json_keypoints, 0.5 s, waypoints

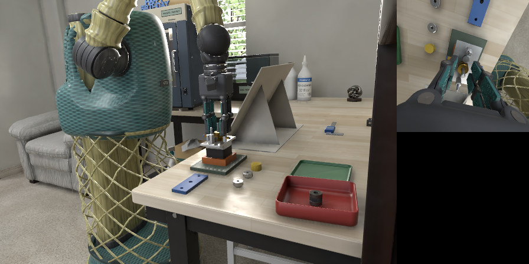R 559 -279 872, 0 0 -100, -100 4 0, 32. Camera 902 -1020 1054, -47 85 -23, 88 47 -6
{"arm": {"points": [558.9, -278.9, 992.2, 585.2, -279.8, 872.3, 533.4, -277.5, 872.1]}}

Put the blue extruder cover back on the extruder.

{"arm": {"points": [556.5, -312.7, 1037.8, 582.8, -313.7, 917.9, 531.1, -311.4, 917.7]}}
